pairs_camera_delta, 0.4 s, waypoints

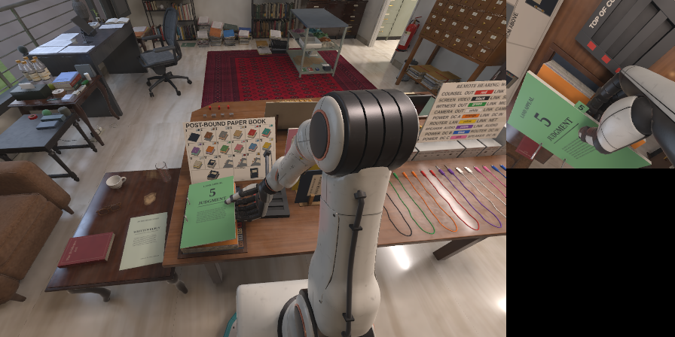R -87 140 844, -93 29 22, 35 53 77, 10, tips 21 50 177, 29 82 178, 6 80 177, -18 77 173, -39 80 155. Base. Camera 802, 0 -68 -73

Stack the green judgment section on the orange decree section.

position x=-6 y=+7 z=+6 rotation rx=+1.5 ry=+12.0 rz=-11.4 grip=+14 thumb thumb_x=+1 thumb_y=-5 thumb_z=+0 index index_x=+0 index_y=+9 index_z=-1 middle middle_x=+0 middle_y=+9 middle_z=+0 ring ring_x=+1 ring_y=+12 ring_z=-1 little little_x=-1 little_y=+11 little_z=+0 | base forward=+0 left=+0 turn_left=+0.0
